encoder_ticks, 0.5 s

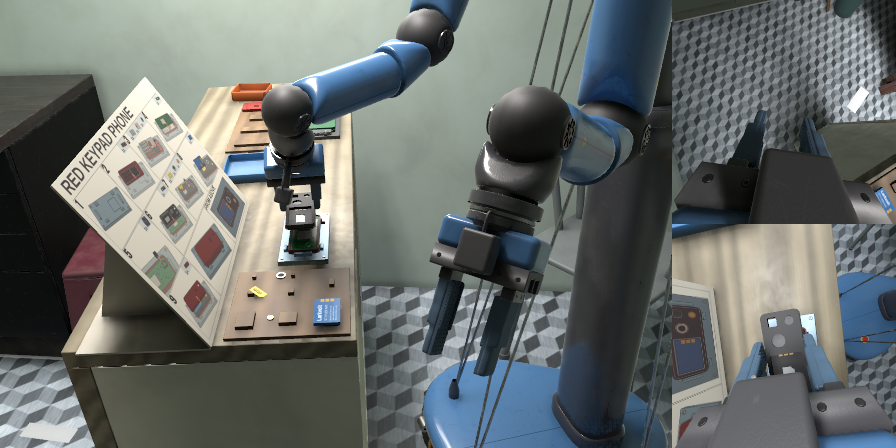R joints -33 28 62 -20 -108 129, 503 -27 65, -7 -44 -90, -99 16 0, 48. L joints 42 0 118 0 -83 0, 425 526 171, 43 38 -82, 67 -75 0, 43. Torso joints 835. Base. Camera 608 967 592, -14 -85 -50, -98 20 -6
1671,2371,2759,1818,821,3517,48,2527,2050,3392,2050,1101,2045,43,835,0,0,2048

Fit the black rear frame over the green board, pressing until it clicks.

1650,2417,2651,1842,860,3591,45,2527,2050,3392,2051,1101,2044,43,835,0,0,2048
